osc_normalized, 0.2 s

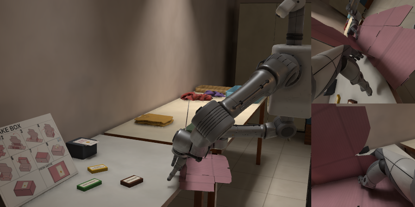R 536 -108 801, 21 86 -47, 94 -4 35, 30, tips 16 32 132, 25 77 135, 7 79 135, -11 79 132. L 477 205 819, 38 -2 -93, -10 99 -7, 104, tips 9 10 133, 24 -111 135, 7 -112 135, -11 -113 132. Base. Camera -40 1653 1429, 38 -90 -19, -92 -39 2

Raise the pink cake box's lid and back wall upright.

[0.000, 0.000, 0.000, 0.000, 0.000, 0.000, 0.20, -0.001, -0.007, 0.001, -0.001, 0.008, -0.001, 0.000, 0.000, 0.000, 0.000, 0.000, 0.000, -0.086, -0.165, -0.053, 0.010, -0.004, -0.002, -1.00, 0.000, 0.000, 0.000, -0.001, -0.007, -0.003, 0.000, 0.000, 0.000, 0.000, 0.000, 0.000, 0.000, 0.000, 0.000]
